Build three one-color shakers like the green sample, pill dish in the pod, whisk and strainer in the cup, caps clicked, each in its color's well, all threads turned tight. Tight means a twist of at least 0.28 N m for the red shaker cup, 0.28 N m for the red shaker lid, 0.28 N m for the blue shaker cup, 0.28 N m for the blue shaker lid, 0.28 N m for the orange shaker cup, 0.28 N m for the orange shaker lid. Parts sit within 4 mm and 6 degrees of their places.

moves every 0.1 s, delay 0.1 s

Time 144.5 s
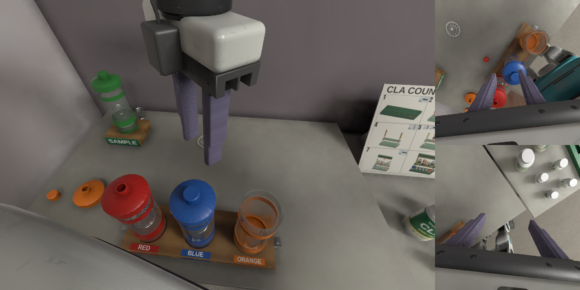C547 R599557276500600501564501423100e631517214 L492548302496600497559500419057e421481305 E521548

L462484551495513508500e491512506
L460491553496514510500e496511508
L459495554496514511500e502502503
L459497555496515511500e508494498
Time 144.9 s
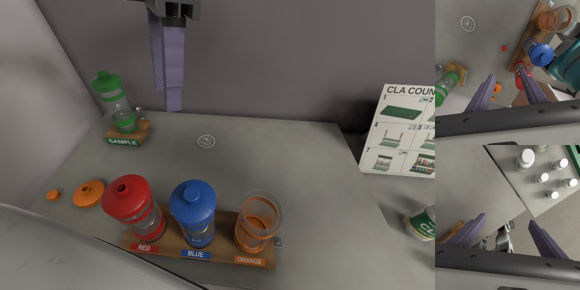C547 R599557276500600501564501423100e631517214 L474541326481598491539499408057e417486307 E521548

L459498556498516512500e511497502
L459500557499516513500e512504508
L459502557499516513500e513507510
L459503558499517513500e514507509
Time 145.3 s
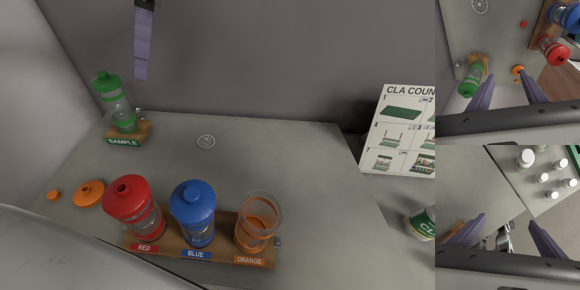C547 R599557276500600501564501423100e631517214 L458541347465593492520499402057e420487309 E521548

L459503558500517513500e513508509
L459505558502516513500e512510510
L460507559502516512500e511511509
L460509559503516512500e508515511
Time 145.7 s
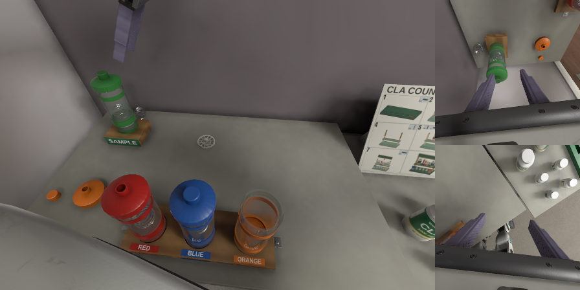C547 R599557276500600501564501423100e631517214 L438543375447585502494499400057e427492315 E521548

L461512558503515512500
L463518557503514511500
L466524554504514510500
L473537543504512508500e493531511
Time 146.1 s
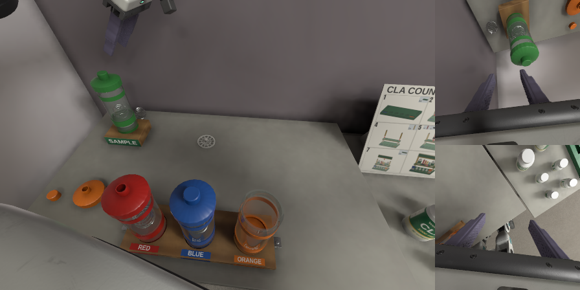C547 R599557276500600501564501423100e631517214 L422550398436576516474499403057e431501320 E521548

L481549530504510507500e486536511
L490559517
L498564507
L501566502
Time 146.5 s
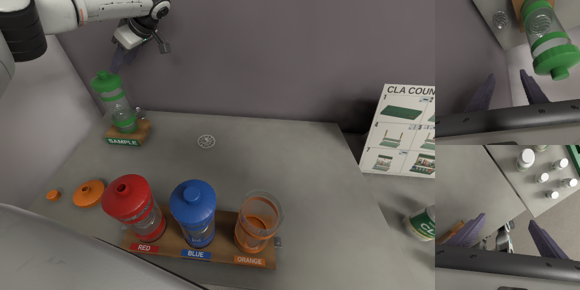C547 R599557276500600501564501423100e631517214 L416571406434571523466500406057e428513323 E521548

L501566501
L500561500500501500500
L500554500
L501539500
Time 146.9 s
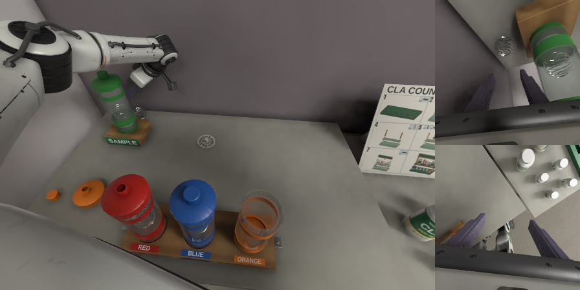C547 R599557276500600501564501423100e631517214 L416598406433571524466499406057e429527326 E521548

L501523500
L500510500
L500503500
hold
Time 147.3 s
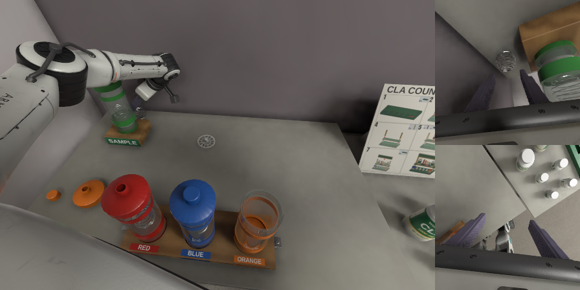C547 R599557276500600501564501423100e631517214 L416607407434571524465500406057e431534326 E521548

hold
L500505500
L500511500
L501518500
L501521500
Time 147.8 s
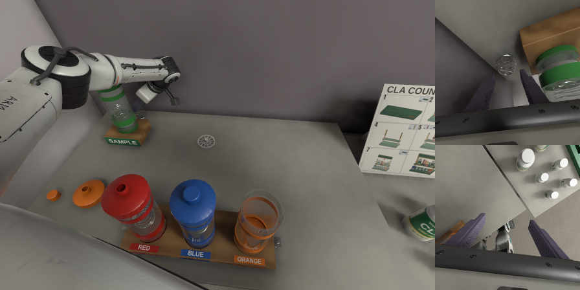C547 R599557276500600500564500423100e631517214 L417611407434571524465500406057e431535326 E521548

L501518499
L500511500
hold
L500501500
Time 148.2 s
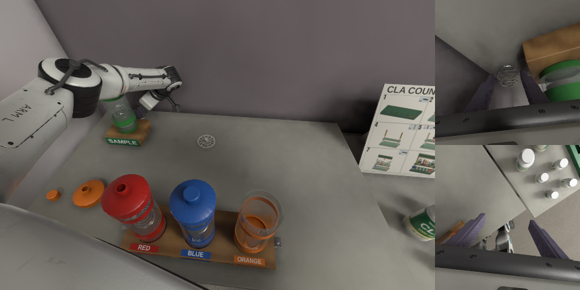C547 R599557276500600501564500423100e631517214 L417617407434571524465500406057e434540326 E521548

hold
L500501500500500500479
hold
L500501500
hold
